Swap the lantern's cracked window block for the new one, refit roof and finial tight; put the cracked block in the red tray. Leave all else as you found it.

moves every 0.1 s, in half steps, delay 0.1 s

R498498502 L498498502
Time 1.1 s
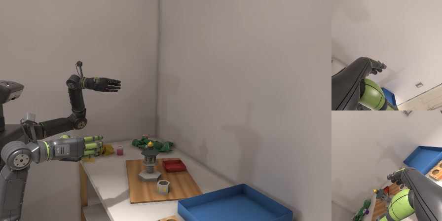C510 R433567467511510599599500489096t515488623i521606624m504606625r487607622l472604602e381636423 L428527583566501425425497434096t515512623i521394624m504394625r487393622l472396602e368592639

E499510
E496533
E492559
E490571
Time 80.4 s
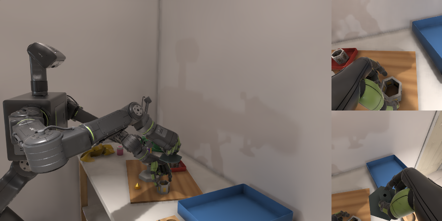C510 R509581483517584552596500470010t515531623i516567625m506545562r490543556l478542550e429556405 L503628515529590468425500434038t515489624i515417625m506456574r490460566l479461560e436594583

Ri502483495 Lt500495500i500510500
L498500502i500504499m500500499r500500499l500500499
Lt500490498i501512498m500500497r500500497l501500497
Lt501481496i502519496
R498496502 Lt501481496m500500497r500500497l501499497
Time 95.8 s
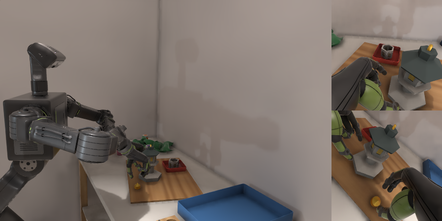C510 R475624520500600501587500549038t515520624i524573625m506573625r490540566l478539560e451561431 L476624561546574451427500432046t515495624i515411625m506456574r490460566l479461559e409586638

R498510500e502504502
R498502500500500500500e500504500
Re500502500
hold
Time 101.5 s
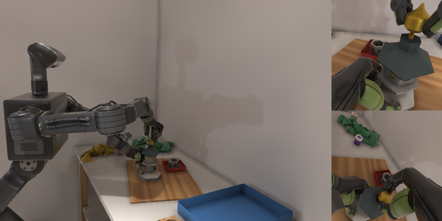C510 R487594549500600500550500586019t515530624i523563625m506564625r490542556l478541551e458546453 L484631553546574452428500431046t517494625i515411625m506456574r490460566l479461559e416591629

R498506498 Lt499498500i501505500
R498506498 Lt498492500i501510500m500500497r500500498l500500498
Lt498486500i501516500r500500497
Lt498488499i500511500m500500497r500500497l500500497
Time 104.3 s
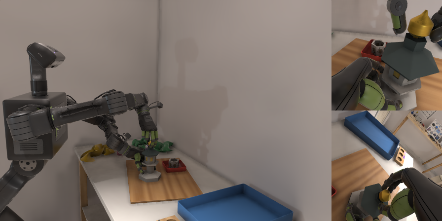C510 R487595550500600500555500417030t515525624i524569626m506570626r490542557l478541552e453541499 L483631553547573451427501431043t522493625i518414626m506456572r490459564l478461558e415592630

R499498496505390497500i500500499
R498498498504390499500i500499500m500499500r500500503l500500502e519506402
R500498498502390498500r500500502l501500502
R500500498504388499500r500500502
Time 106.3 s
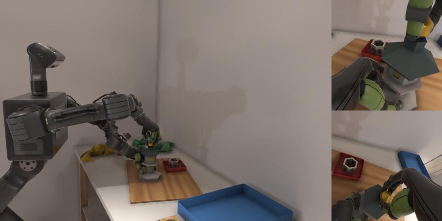C510 R487595550500600501597500476017t514531624i523562625m505564625r490540560l479540554e459540475 L484631553547573451427501431043t522493625i518414626m506456572r490459564l478461558e415592630

R496500499495612503500t503520493i498489496m501489496l500501498
R496500499495606503500t502518494i499490496m500490496
R496500501497594504500t502515495i498491497m500491497r499501499l500501499e472508579
R494500501497574504500t501508498i499495499m500495499r500501500e470492566
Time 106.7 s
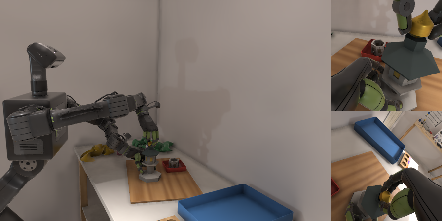C510 R487595550501600500550500413017t515531624i524562625m506565625r490541557l479541552e455543496 L484631553547573451427501431043t522494625i517414626m506456572r490459564l478461558e415592630

R494498501500548502500t500501500i499500500m500499500r500500501l500500501e477488543
R496498501502526502500t500498500i500502500m500502500r500499501l500499501
R496500501t499496500i499503500m500504500
R496500499500502502500t500494500i499506500m500505499r500500501l500499501
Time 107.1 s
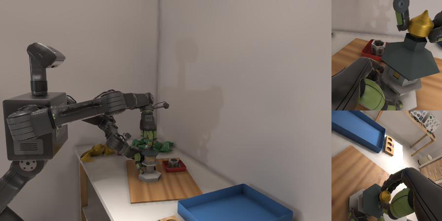C510 R487595550501600500521500402022t515529624i525565626m506567626r490540558l478541553e450541505 L483631553547573451427501431043t522494625i517414626m506456572r490459564l478461558e415592630

R496500499m500504499r500500502l501499504
Ri499504499m500501499r500501504
Ri500501499m500499500r500500504
Rr500500504l500500502
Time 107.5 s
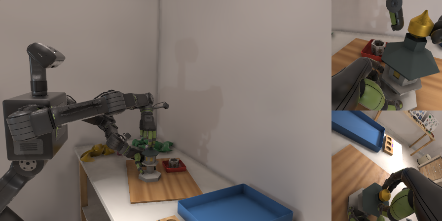C510 R487595550500600500520500402032t515524624i523571625m506571625r490541561l479539556e450542506 L483631553547573451427501431043t522494625i517414626m506456572r490459564l478461558e415592630

R501500496i500499500r500500502l500500502
R503502494r500500502
Rr500500502l500500502
hold
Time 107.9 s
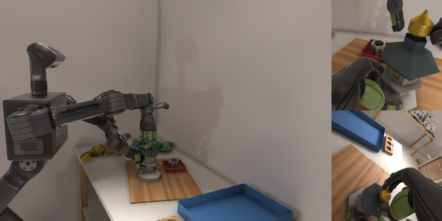C510 R487595550500600500521500402031t515524624i523570625m506570625r490541564l479539558e450542506 L484631553547573451427501431043t523494625i517414626m506456572r490459564l478461558e415592630

hold
R498496498500474500500
R499496496502442498500e521488455
R499494494502416498500e530496426
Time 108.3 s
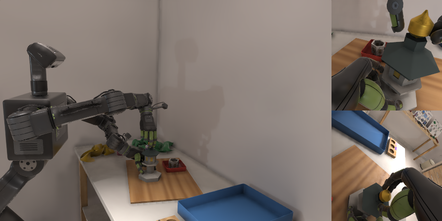C510 R487595550500600500534500406031t515524624i523570625m506570625r490541566l478539560e451541504 L484631553547573451427501431043t523494625i517414626m506456572r490459564l478461558e415592630

R499494494504398499500
R499496496504392499500e524492407
R498498498502390498500
R498500498502388498500e515510399
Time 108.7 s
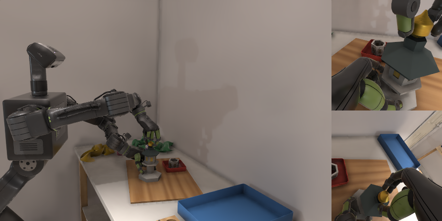C510 R487595549500600500589500454031t515524624i523570625m506570625r490541566l478539560e457539486 L484631553547573451427501431043t523493625i517414626m506456572r490459564l478461558e415592630

R498498498504388499500
R500498498504390499500
R500498498504392499500t500504500i500497500m500496500
R500498498504396499500
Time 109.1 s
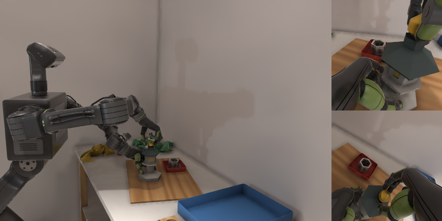C510 R487595549500600499594501535031t515524624i523570625m506570625r490541566l478539560e459541465 L484631553547573451427501431043t523493625i517413626m506456572r490459564l478461558e415592630

R500500498504408499500t500504500i500497500m500496500
R502498498504430499500t500504500i500497500m500501500
R502498498504456501500i500501500m500501500
R500498500502486500500t500501500i501500500m500498500
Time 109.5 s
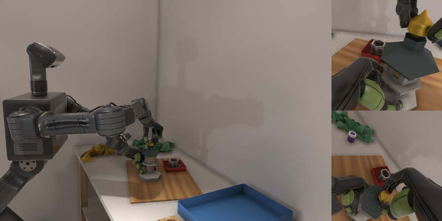C510 R487595549500600500556500583023t515529624i523567625m506567625r490541566l478539560e459547453 L484631553547573451427501431043t523493625i517413626m506456572r490459564l478461558e415592630

R500500500500510500500t501511497i499494499m500492498r500500499l501500499
R498500500500540502500t502522492i499488497m500487495r500500497l501500497
R498500500498564502500t502524491i498488497
R498500502498584502500t503524490i498488496m499488495r500500497l501500497
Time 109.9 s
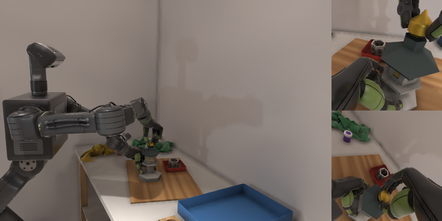C510 R487595549499600500569500572019t515532623i524566625m507565625r490541564l479539558e459547453 L484631553547573451427501431043t523493625i517413626m506456572r490459564l478461558e415592630

R498500502497600504500t504526490i498487496m499487495r500500497l500500498
R498500500495608503500l500500498
R500500500495612503500r500500497l500500498
R500500500496612501500t504526489l500501498
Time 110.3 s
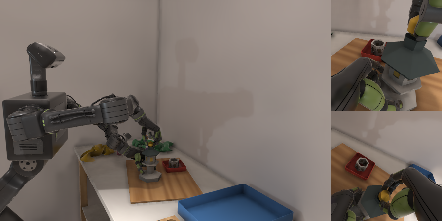C510 R487595549499600501600501507018t514532624i524565625m506564625r490540561l479539555e459541466 L484631553547573451427501431043t523493625i517413626m506456572r490459564l478461558e415592630

R500500500494612501500r500501497l500501498
R500500498493614503500
R500500498495612503500t505526489l500501498
R500500498497600504500r499501498e476512581
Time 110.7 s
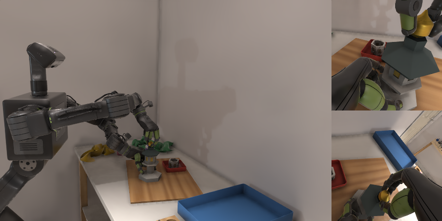C510 R487595549500600501572500431018t514532624i524565625m506564625r491541558l479540552e457541488 L484631553547573451427501431043t523493625i518413626m506456572r490459564l478461558e415592630

R500500498497584504500t504521492i498490497m500490496r499501499e471496572
R498498498498560502500t501508498i499496499m500496499r500500501l500500501e474488553
R498498498500532500500t499499500i500501500m500501500
R499500496500492500500t499497500i500503500m500503500l500499501
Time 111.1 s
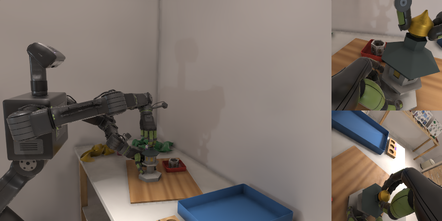C510 R487594549501600500525500403020t515530624i524566625m506564625r490542557l478541552e451541503 L484631553547573451427501431044t523494625i518414626m506456572r490459564l478461558e415592630

R499500496502454500500t500497500i500504500m500504500e514488464
R499500496502420498500e526496435
R500498498502398498500i500501500
R500498498504390499500t500498500i500499500r500499501l501500501e524492409
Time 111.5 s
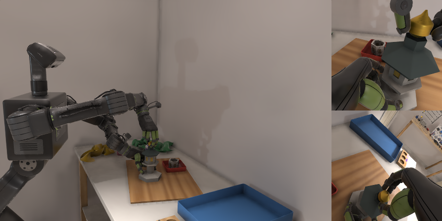C510 R487595549500600500562500421027t515527624i524570625m506568625r490541558l478540553e454540497 L484631553547573451427501431044t523493625i518413626m506456572r490459564l478461558e415592630

R498498498504390499500t500497500i500499500m500501500r500500502l501499504
R498498498504390499500r500500502e516508395
R500496498503388496500i500501500m500501500r500501504
R501498496505390497500r500500504l500500502
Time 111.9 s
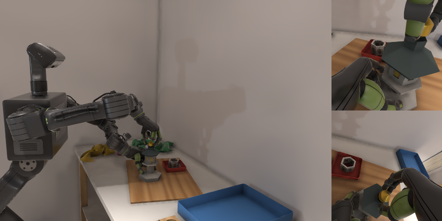C510 R487595549500600500600500503030t515525624i524569625m506569625r490541561l479539556e459540471 L484631553547573451427501431044t523493625i518413626m506456572r490459564l478461558e415592630

R498500498504390499500t500503501i500497501m500495500r500499505l500500503
R500498498504396499500t500504501
R502498498504406499500i500496500m500498500
R502498498504430499500t500501499m500499499
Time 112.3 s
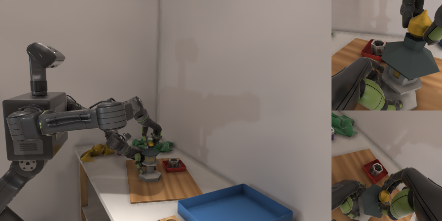C510 R487595549500600499575500566025t515527625i524567626m506567626r491540565l479539559e459544457 L484631553547573451428501431044t523493625i518413626m506456572r490459564l478461558e415592630

R500498500504454499500t501507498i500495499m500496499r499500500
R500498500502482500500t502517495i499491498m500491497r499500497l500500498
R500500500500508502500t503526490i498486495m499487494r500500497
R498500500498536502500t503528489i498485495m499486494r500500497l501500497
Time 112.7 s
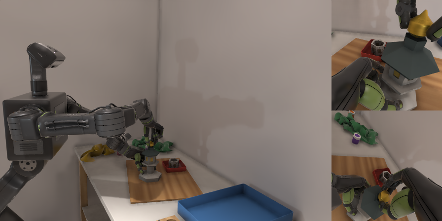C510 R487596549500600500554500584019t515530624i524565625m506564625r490540564l478539558e459548452 L484631553547573451428501431044t523493625i518413626m506456572r490459564l478461558e415592630

R498498500498562502500t503528489i498484495r500500497l501501498
R498498500498584502500l501501498
R498500500498598502500r500500497l500501498
R498500500495608503500t505526490i497486495l500500498
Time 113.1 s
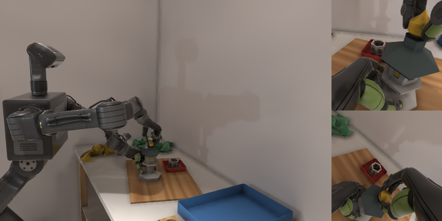C510 R487595549500600500588500547017t514532624i525564625m506564625r490540561l479540555e459543457 L484631553547573451427501431044t523494625i518413626m506456572r490459564l478461558e415592630

R500500500495612503500t505524491i497487496m500488496r500501497l500500498
R500500500496612501500t504522492i497488496m500489496l500501498
R498500500496612501500t504521492i497489496m500491496r500501498l500501498
R500500500495612503500t503519494i498490497m500492497r500501498l500501498
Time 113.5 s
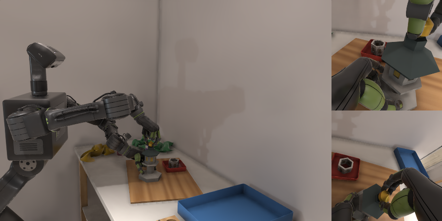C510 R487595549500600501595500468018t514531624i524564625m506563625r490541558l478541552e459539477 L484631553547573451427501431044t523494625i518413626m506456572r490459564l478461558e415592630

R500500500497612504500
R498500498498600502500t503520493r500501499
R498500498498586502500t503517495i498492498m500493498e473500573
R498500498498562502500t501507498i499496499m500497499e474486555
